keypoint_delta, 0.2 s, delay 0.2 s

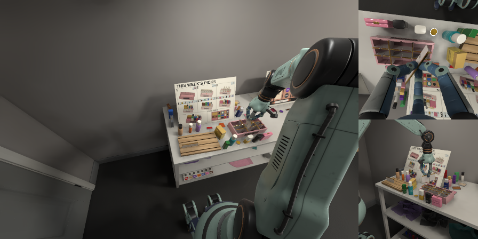R 418 537 457, -1 100 -1, -98 -1 19, 1, tips 0 -10 147, 6 5 146, -6 4 147. Base. Camera 693, 0 77 64, 100 0 0

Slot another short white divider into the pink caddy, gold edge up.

R588509536496501506504501495t500510495i492493495m508491493
